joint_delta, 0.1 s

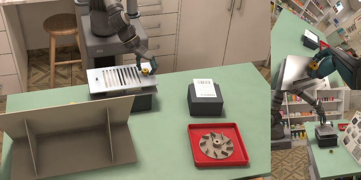R joints 31 17 36 115 33 29 -73, 477 98 921, -1 -1 -100, 67 74 -1, 35, tips 13 16 104, 20 63 106, 5 63 105. Torso joints 513. Base. Camera 1567 -180 1748, -75 16 -64, 22 98 0

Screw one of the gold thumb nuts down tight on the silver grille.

R507655524312373769259499t500499500i500500500m500500500 B500500500
